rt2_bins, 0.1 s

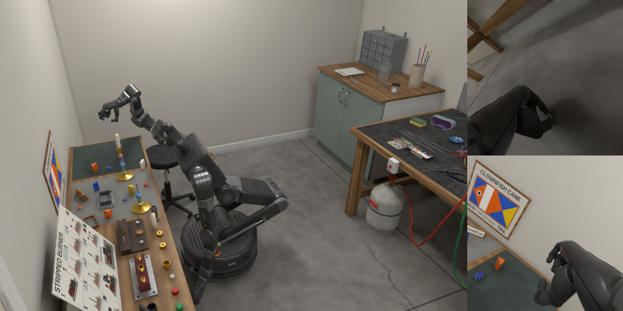R 561 -207 1071, 40 16 -90, 89 16 42, 22, tips 16 21 106, 17 72 108, 6 43 74, -10 40 66, -22 39 60. L 269 305 17, 0 -9 -100, -82 -58 5, 1, tips 15 -35 124, 16 -59 125, 6 -44 65, -9 -40 58, -21 -40 52. Base. Camera 524 1781 1943, -29 -81 -51, -94 34 -1

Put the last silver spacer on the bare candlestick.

0 128 128 128 128 128 128 196 128 128 128 128 128 128 128 128 128 128 128 128 128 128 128 128 128 130 128 128 128 255 128 128 128 128 128 128 128 128 128 127 128 127 128 128 128 128 128 128
